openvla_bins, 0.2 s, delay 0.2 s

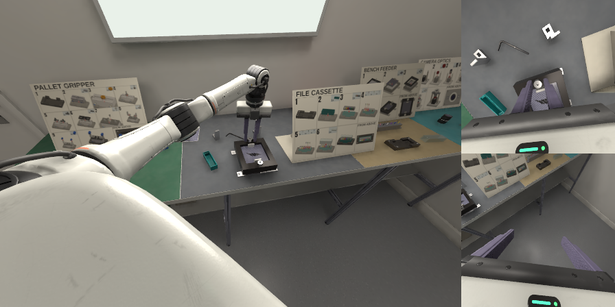R 416 183 84, 30 25 92, 80 45 -38, 128. L 87 -69 688, 0 71 71, 100 0 0, 30. Base. Head 36 45. Camera 513, 0 -71 -71

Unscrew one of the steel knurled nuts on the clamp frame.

128 128 128 128 128 128 255 128 128 128 128 190 191 60 128 128 128 128 128
